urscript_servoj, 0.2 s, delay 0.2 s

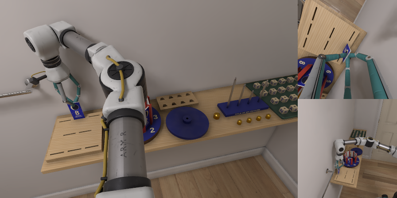R joints 112 17 -94 48 -85 92 -143, 760 -72 109, 10 -1 -99, 99 -9 10, 0, tips 0 -8 198, 4 4 199, -4 4 199. Torso joints 216. Base. Camera 101 -262 592, 75 -17 -64, -27 -96 -7
servoj([1.9549, 0.2925, -1.6418, 0.8448, -1.4809, 1.6082, -2.5021])
rq_move(255)
set_thumb([0.000, -0.008, 0.198])
set_index([0.004, 0.004, 0.199])
set_middle([-0.004, 0.004, 0.199])
set_torso([0.216])
set_base([0.000, 0.000, 0.0000])

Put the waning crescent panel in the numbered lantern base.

servoj([2.0310, 0.2530, -1.6219, 0.7534, -1.4590, 1.6945, -2.5503])
rq_move(218)
set_thumb([0.000, 0.012, 0.190])
set_index([-0.019, -0.012, 0.186])
set_middle([0.020, -0.012, 0.186])
set_base([0.000, 0.000, 0.0001])
